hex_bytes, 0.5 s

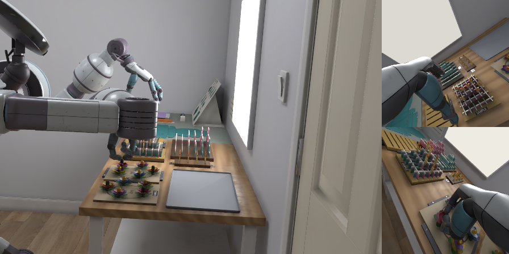R -231 494 1863, 0 100 0, 84 0 54, 0, tips 24 43 133, 27 70 135, 9 56 79. L -199 296 2175, 0 100 0, -100 0 2, 119, tips 21 14 152, 30 -130 154, 6 -130 154. Camera 538, 1 18 98, 100 -7 0

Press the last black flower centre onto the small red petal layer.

7FF80283A800800800FFF800800800800800800800800800800800800800800800000800800800800800800800800800
